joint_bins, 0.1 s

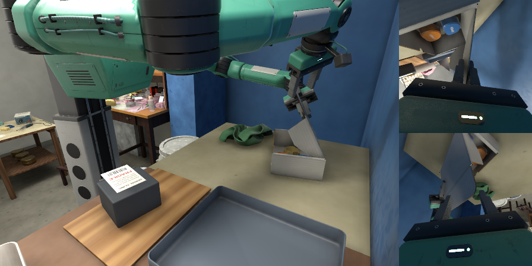R joints 84 18 -80 76 -78 75 -77, 662 43 276, -7 48 -87, -75 -61 -27, 60. L joints 57 44 -66 74 130 -53 68, 706 187 155, 18 -88 -43, 87 -6 49, 9. Torso joints 697. Base. Camera 578 -650 396, -30 88 -37, 95 31 -3

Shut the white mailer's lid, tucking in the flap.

134 116 120 125 119 134 117 139 123 131 129 133 130 136 114 15 129 128 128 128
